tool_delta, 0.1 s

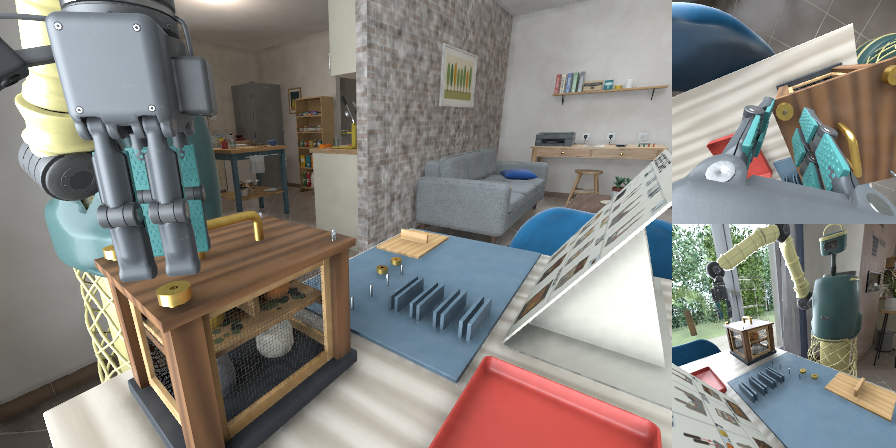R -135 83 237, 0 100 0, -21 0 98, 36. Base. Camera 328, -1 29 96, 100 3 0

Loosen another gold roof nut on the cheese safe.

R500500510501500500500 B500500500
